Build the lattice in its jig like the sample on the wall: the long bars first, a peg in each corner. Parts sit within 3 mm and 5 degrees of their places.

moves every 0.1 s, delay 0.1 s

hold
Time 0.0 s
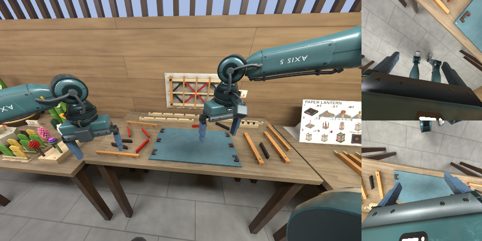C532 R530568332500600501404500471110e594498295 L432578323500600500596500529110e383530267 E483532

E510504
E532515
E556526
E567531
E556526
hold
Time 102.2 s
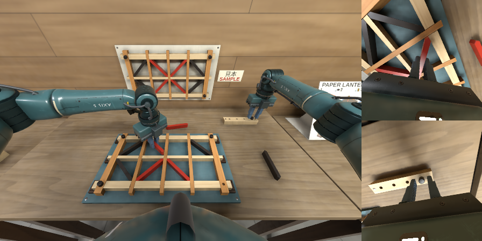C540 R596604378501600501600499499024e593547302 L471602330497600500570502571011e403538303 E500540

L500511500498500497500
L500513500497500497500
L500512500498500498500
L500507500
hold
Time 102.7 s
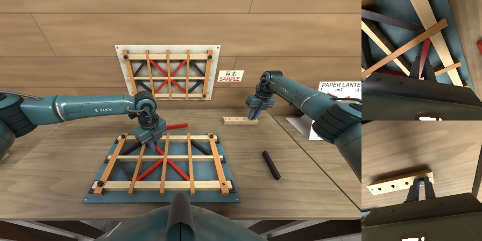C540 R596604378501600501600499499014e593547302 L471606330501600497571501571011e402541303 E500540

hold
hold
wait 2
R500501501
hold
hold
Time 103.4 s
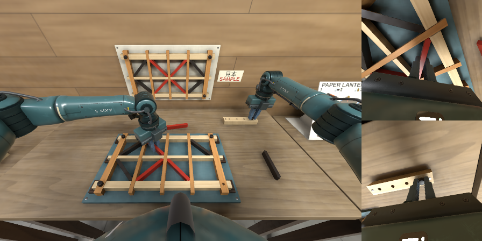C540 R596604378501600501600499499014e593547303 L471606330501600497571501571011e402541303 E500540

R500487501500499500500 L499501501499500499514
R498473499 L500500501
R490470488500497500500 L500499500
R483477475500495500500 L500497499
R477486466500494500500 L500490500500499500500
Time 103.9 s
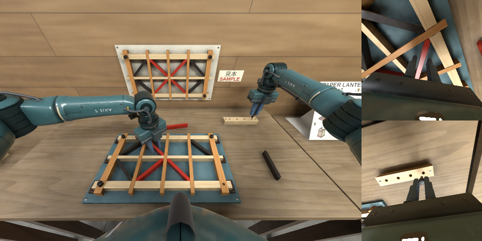C540 R592594373502600501600498503014e600543298 L471606330502600496571501571025e402541303 E500540

R472493460499493501500 L500479501500497501500
R468498455499492501500 L504474506500493501507
R468500454499492501500 L510479516500487500500
R467501454499492501500 L514487524500482500500
R467501455499493500500 L516493527501480500500
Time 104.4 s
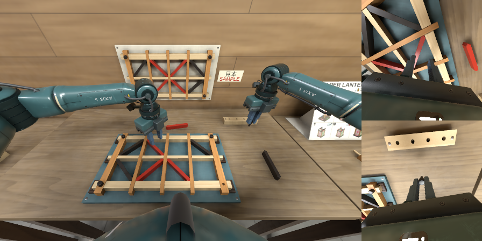C540 R574592349501600501598499518014e613545286 L475596337501600497554502584032e406537305 E500540

R467501454499493500500 L517497527501480501500
R467501454499492501500 L517499528501480501500
R467501455499492501500 L517500528501480500500
R467500455499492500500 L517500528501480500500
R467500455499492500500 L517500528501480500500
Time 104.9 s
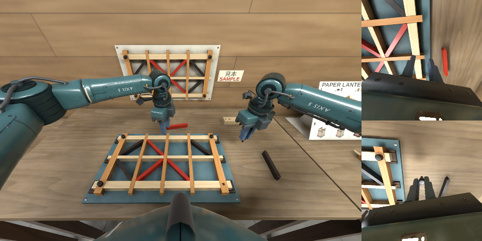C540 R558592327500600501595499530014e617546282 L483595351501600498523502597032e420536310 E500540

R467501455499493501500e498498503 L517499528501481501500
R467501455500493501500 L516499527501481501500
R467500455500492501500 L516499526501481501500
R467500456499492500500 L514500523501483500500
R469502458499493500500 L511500518501488500500
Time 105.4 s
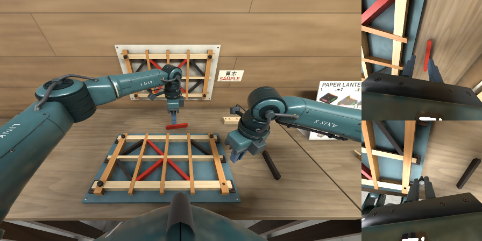C540 R541592304499600501590500543014e613545286 L492595364500600499489501599032e437537313 E500540

R474504465499494500500 L506500512501493500500
R482508475499495501500
R490508486500497501500 L501500501500499500500
R495505494 L500500500
hold
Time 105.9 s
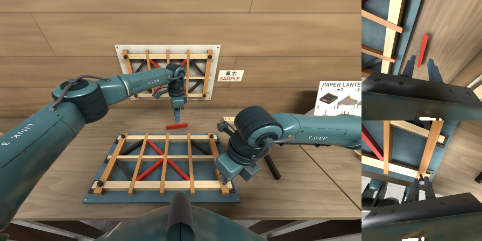C540 R532594292499600500587501549014e607548292 L493595367500600499483501598032e441537313 E500540

hold
hold
R500503501 L500511500
R500506501500501500500 L499523500
R500508501 L499530500501500501500
R500507500 L499528501
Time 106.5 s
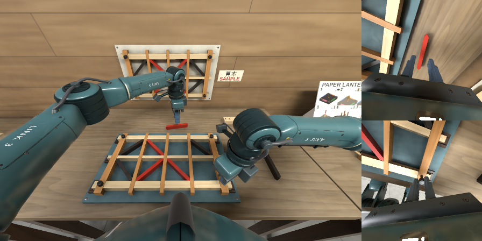C540 R532596293499600500587501549014e607549292 L493601367500600499483501598032e441541313 E500540

R500508500 L500523500
R500510500 L500517500500500500468
R500511500 L500509500
R500511500 L500503501
hold
